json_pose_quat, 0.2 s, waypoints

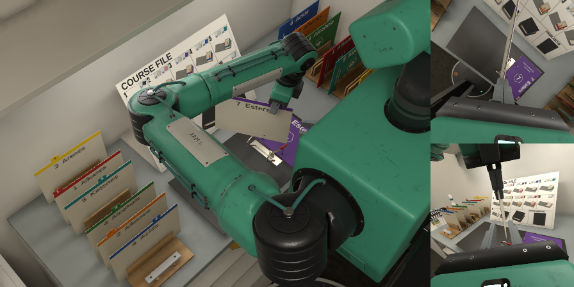R 337 -201 1037, 87 48 -10, 48 -88 1, 28. L 416 -160 1091, 16 8 -98, 47 -88 0, 0. Base. Camera -86 574 2086, 42 -43 -79, -72 -70 0
{"right": {"position": [0.337, -0.201, 1.037], "rotation": [0.165, -0.717, -0.188, -0.651], "gripper": 0.028}, "left": {"position": [0.416, -0.160, 1.091], "rotation": [0.021, -0.966, -0.243, -0.086], "gripper": 0.000}, "base": [0.000, 0.000, 0.000]}

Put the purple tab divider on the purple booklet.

{"right": {"position": [0.376, -0.181, 1.032], "rotation": [0.167, -0.720, -0.185, -0.647], "gripper": 0.018}, "left": {"position": [0.416, -0.159, 1.091]}}
